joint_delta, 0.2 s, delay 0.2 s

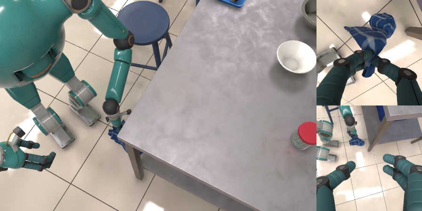R joints 80 81 -15 123 111 -86 53, 446 -169 870, 7 52 -85, 98 14 17, 50, tips 0 -34 145, 12 33 146, -12 33 147. L joints 44 32 -54 88 -156 71 34, 330 136 298, 1 1 -100, 91 -42 0, 1, tips 0 12 144, 12 0 147, -12 -12 144. Torso joints 261. Camera 852 -93 1723, -29 29 -91, 70 72 0

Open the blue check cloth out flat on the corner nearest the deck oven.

R500500500500500500500499t500500500i500500500m500500501 L500500500501500500500499t500492497i500510495m500499500
